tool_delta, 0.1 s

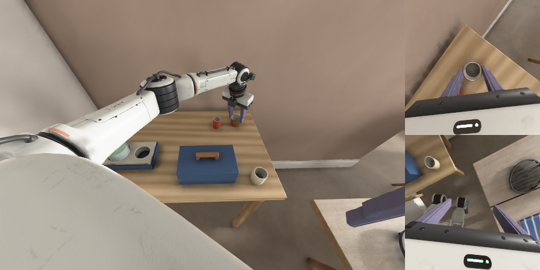R 332 277 22, 0 100 0, 85 0 -52, 128. L 177 449 552, 19 96 20, 73 0 -68, 56. Base. Head 31 46. Camera 495, 0 73 69, 100 0 0

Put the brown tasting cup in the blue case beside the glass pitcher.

R500500500 L501500495500500500494 B500500500
